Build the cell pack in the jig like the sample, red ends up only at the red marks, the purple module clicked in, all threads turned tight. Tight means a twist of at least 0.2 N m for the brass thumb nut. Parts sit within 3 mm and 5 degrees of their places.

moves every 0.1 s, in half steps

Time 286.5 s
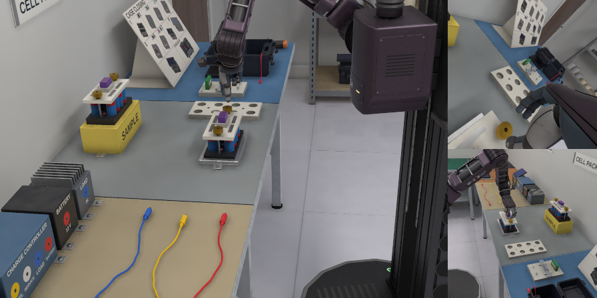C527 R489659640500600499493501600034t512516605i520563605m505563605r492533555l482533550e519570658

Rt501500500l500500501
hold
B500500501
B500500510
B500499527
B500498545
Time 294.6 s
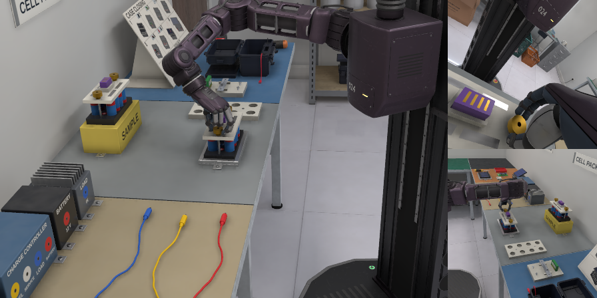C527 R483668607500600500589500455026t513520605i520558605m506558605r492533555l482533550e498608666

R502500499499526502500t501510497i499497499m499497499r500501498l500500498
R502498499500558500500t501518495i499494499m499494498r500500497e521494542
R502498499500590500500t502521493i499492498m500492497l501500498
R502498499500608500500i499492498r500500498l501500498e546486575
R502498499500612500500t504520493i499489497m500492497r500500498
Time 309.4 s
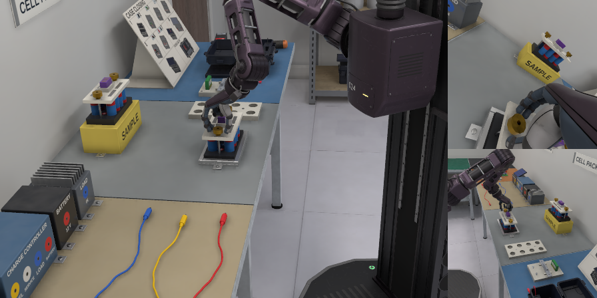C527 R483668607499600500412500547034t513516604i520563606m506562605r491534554l482533549e503576642

R501498498500500500500
Rr500500501l500500501
R502500501
Rt500511501i500488500m500489501
hold
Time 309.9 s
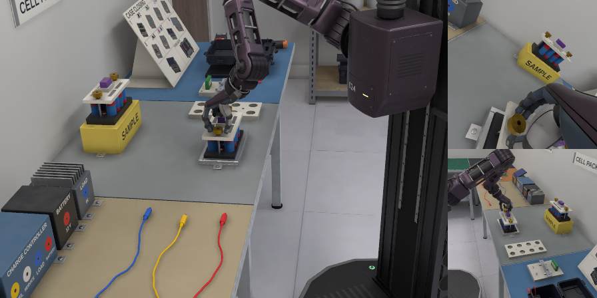C527 R483668607499600500412500547025t513520605i520558606m506558606r491534555l482533550e503576642

Rt500511500i500493499m500493500
Rt500501499i499496499
Rt502512496i498491497m499494497r500500499l500500499
Rt503523492i498485496m499488495r500500497l501500498
Rt504530488i497482494m499485493
Rm499487494l501501498
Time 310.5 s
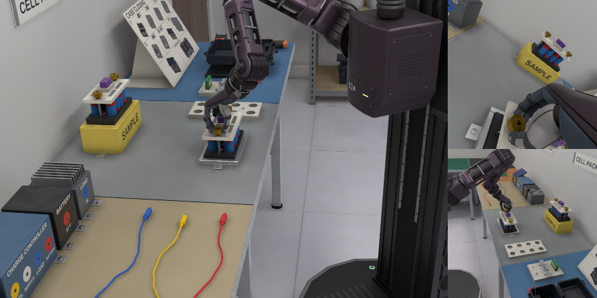C527 R483669607499600500412500547018t512523604i520555606m505553605r491534553l482533548e503576642

R501498498500522500500t504529488i497482493m499487494r500500498l501500498
R501498498500560500500i498481493r500500498
R502498499500570500500r500500498l500500498
R503498497500546500500t508529488r500500498l500500498
hold
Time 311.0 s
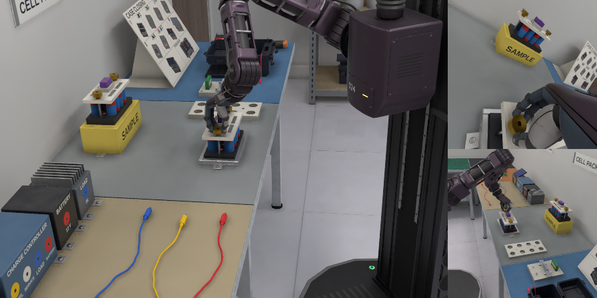C527 R483669607499600500434500575016t506524604i523553606m504553605r492534550l482533545e502578637

Rt513528489i495484494r500501498l500501498
Rt513527489r500501498
R502498499500506500500t514525490i495485494m500488495e505492489
R502498499500540500500m500489495l500501499e509486463
R502496499500572500500t515524491r500501499e509488449
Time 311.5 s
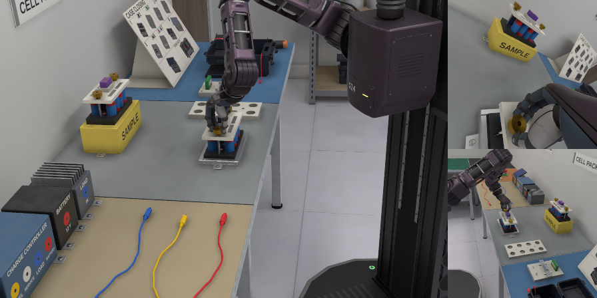C527 R483668607499600500446500584018t508523604i521553606m505554605r492534548l482534543e503577634

R502498499500562500500m500489496
R504498499t513527489m500487494
Rt512529488i496484494m500485494r500501499
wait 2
R504498501t507516496i498491497m499492497
Rt500499500i500499500m499500500
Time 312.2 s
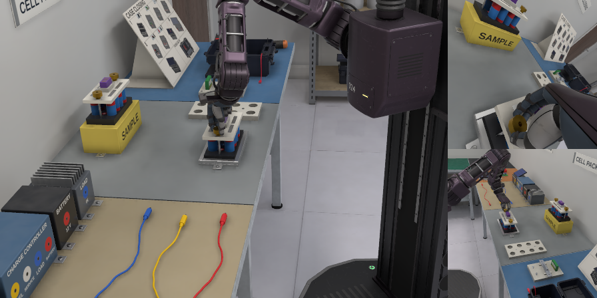C527 R483668607499600500464500593019t509523604i522553606m505555606r492536547l482535543e503576629

Rt500498500i500502500m500502500r500499500
Rt500496500i500504500m500504500
Rt502491499i499511499m500510499r500499502l500500501
Rt503488500i499515499m500511500r500499503l501498502
Rt503492500i498511500m500508500l501498505
